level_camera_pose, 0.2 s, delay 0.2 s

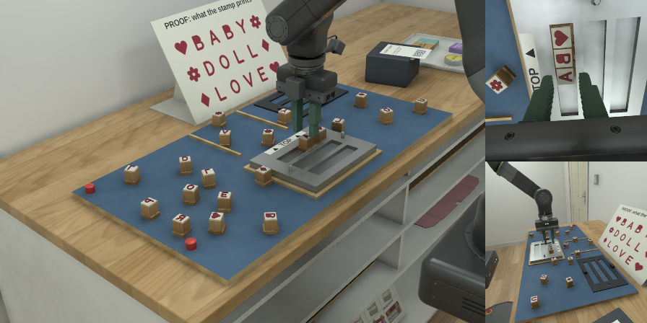R 103 530 1083, 0 100 0, 75 0 -67, 28. Camera 604, -2 48 87, 100 4 0
R526632521500600500575500433028

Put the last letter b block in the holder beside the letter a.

R521625505500600500586500448028
